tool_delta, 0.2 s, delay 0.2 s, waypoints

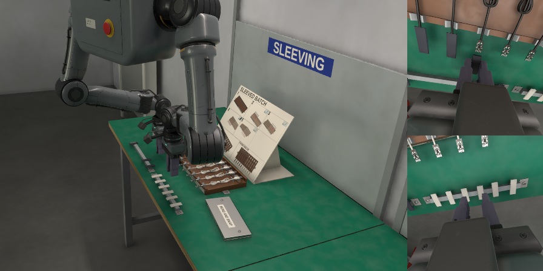R -83 714 1264, 0 100 0, 41 0 -91, 26. L -152 769 1534, 0 100 0, 42 0 -91, 15. Base. Camera 809, 2 41 91, 100 -4 0

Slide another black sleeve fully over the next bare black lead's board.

R500500499500500500500 L506501500500500500485 B500500500
